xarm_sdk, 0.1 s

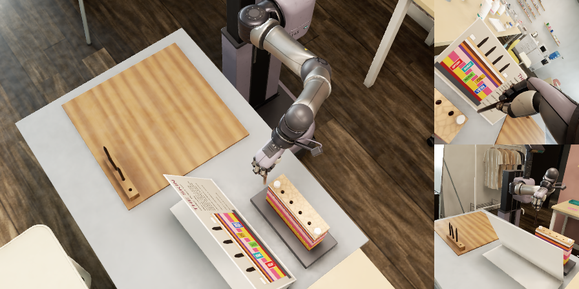R 505 -446 301, 0 0 -100, 1 -100 0, 2, tips 13 33 105, 18 49 105, 4 47 105, -11 43 103. Base. Camera 894 -854 1576, -37 24 -90, 58 82 -2
arm.set_servo_cartesian([505.3, -446.2, 300.9, 180.0, 0.2, 0.5])
arm.set_gripper_position(22)
arm.move_thumb(12.6, 33.2, 104.5)
arm.move_index(17.9, 48.6, 105.1)
arm.move_middle(3.6, 47.2, 104.9)
arm.move_ring(-10.5, 43.0, 102.6)
base.move(0.0, 0.0, 0.0)

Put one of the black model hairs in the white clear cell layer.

arm.set_servo_cartesian([553.1, -435.1, 310.6, 180.1, -0.2, 0.7])
arm.set_gripper_position(5)
arm.move_thumb(12.7, 40.6, 102.2)
arm.move_index(16.8, 44.2, 104.3)
arm.move_middle(3.9, 44.2, 103.4)
arm.move_ring(-10.5, 43.3, 102.5)
base.move(0.0, -0.1, 0.0)
